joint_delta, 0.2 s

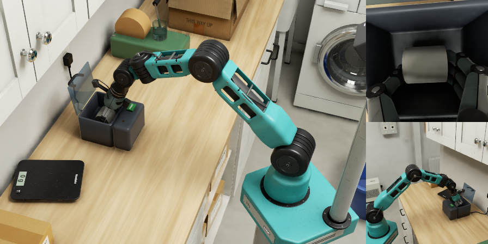R joints 50 44 79 -2 34 87, 451 -493 82, 27 -27 -92, -71 -71 0, 51, tips 0 -35 122, 19 31 123, 0 31 123, -19 31 123. Camera 914 961 1482, -34 -64 -69, -90 44 3

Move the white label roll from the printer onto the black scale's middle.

R501482492499525501485t500515498i500492499m500492499r500492499
